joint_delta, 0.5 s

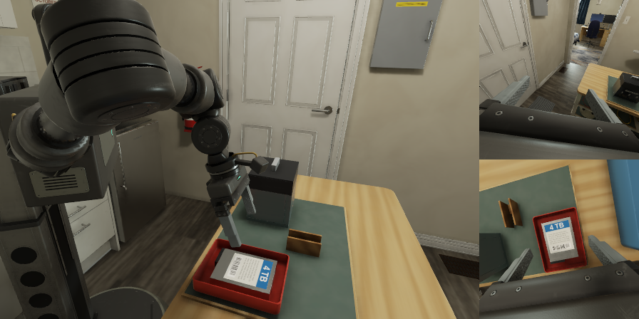R joints 137 53 -130 134 -78 1 18, 444 -406 1014, 28 -19 -94, -57 -82 0, 109. L joints 81 112 -29 143 -55 4 -57, 375 454 1259, 95 -15 -29, -20 -97 -16, 110. Torso joints 686. Camera 288 -846 1354, 29 88 -38, 95 -30 3

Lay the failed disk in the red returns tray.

R518487497524493494529500 L503502495501502500499500 T501
